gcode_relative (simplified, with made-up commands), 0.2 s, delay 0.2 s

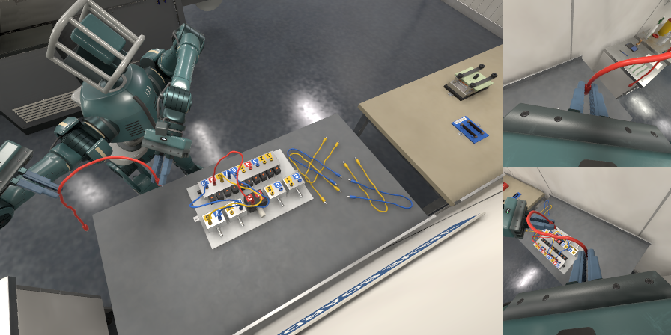R 325 -389 1428, 73 20 -65, 26 -97 -1, 5. L 458 -231 1353, 18 -81 -56, -98 -22 1, 11. Base. Camera 814 -380 1955, -24 44 -87, 87 50 1

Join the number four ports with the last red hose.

T1 G91 G1 X0.0 Y0.1 Z0.3 A0.0 B0.0 C0.0 S0.5
T2 G91 G1 X0.0 Y0.0 Z0.0 A0.0 B0.0 C0.0 S0.3
